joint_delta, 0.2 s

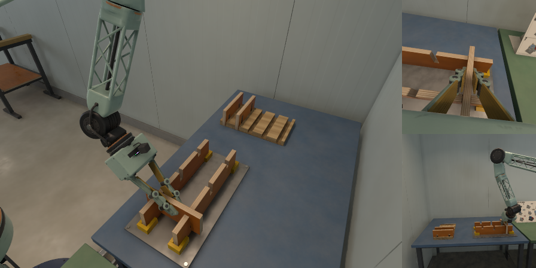R joints 31 65 138 45 -60 23, 424 -477 94, -1 -71 -71, -100 1 0, 17. Torso joints 325. Base. Camera 86 -778 743, 67 40 -63, 50 -86 -1

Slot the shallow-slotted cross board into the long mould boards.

R497512496499494507492 B500500500
